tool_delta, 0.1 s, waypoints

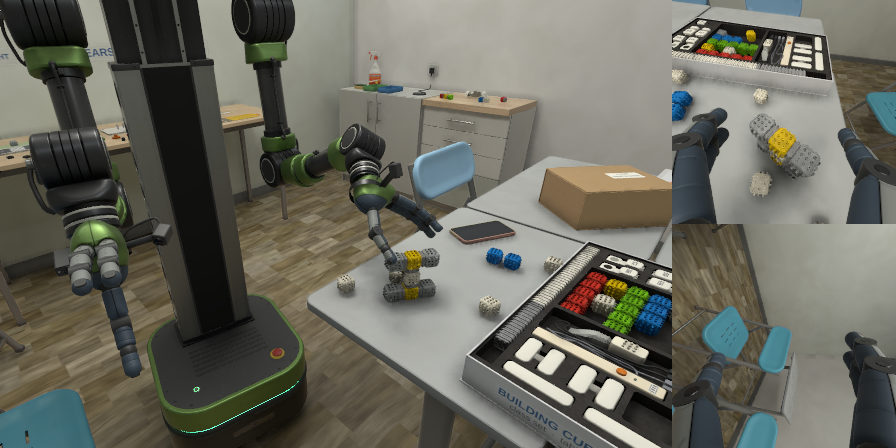R -230 266 303, 51 26 -82, 14 -97 -22, 126, tips 0 -75 146, 12 74 147, -12 74 147. L 135 350 616, 59 59 -55, -69 1 -73, 122, tips 0 70 146, 12 -69 147, -12 -69 147. Base. Camera 1226, -1 45 89, 100 2 0

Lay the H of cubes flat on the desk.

R500499500501500500500t500500500i500500500m500500500 L504498497474505516499t500500500i500500500m500501500 B500499500
